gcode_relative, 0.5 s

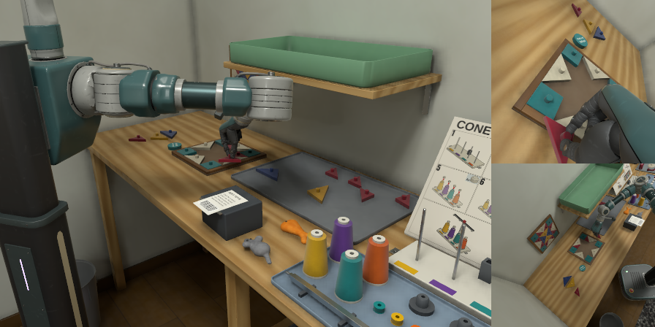R 466 -293 64, 1 0 -100, 61 80 1, 1, tips 15 34 124, 16 57 125, 7 44 67, -10 40 59, -21 40 54. Base. Camera -732 -727 558, 88 28 -39, 29 -96 -3

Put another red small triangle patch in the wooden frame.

G91 G1 X60.6 Y110.6 Z1.7 A0.1 B-0.4 C-4.4 S0.0
M100 (middle) 0.1 1.2 -3.6
M100 (ring) 0.1 0.8 -1.6
M100 (little) -0.5 1.7 -3.0
